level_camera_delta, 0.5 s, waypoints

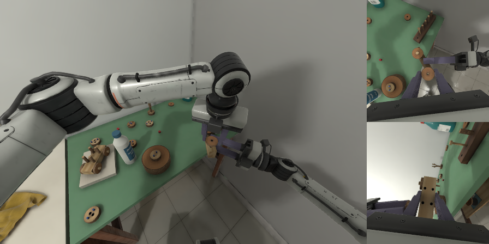R 118 411 319, -89 0 46, 0 100 0, 43. L 103 340 276, 9 97 22, 93 0 -37, 43. Base. Head -6 43. Camera 1258, 0 68 73, 100 0 0

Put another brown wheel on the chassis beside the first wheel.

R500500500500500500490 L503508501501501499490 B500500500
